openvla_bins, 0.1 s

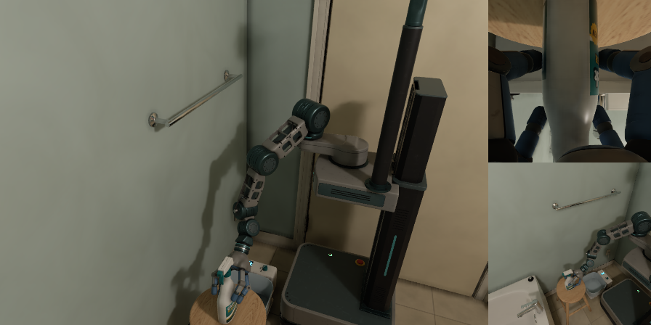R -61 487 1268, -30 87 -39, 51 -20 -84, 82, tips 0 -50 158, 52 0 158, 0 51 157, -53 0 158. Camera 1589, 0 -87 -49

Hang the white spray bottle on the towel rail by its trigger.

128 128 128 128 128 128 125 128 128 128 128 128 128 128 127 128 129 128 128
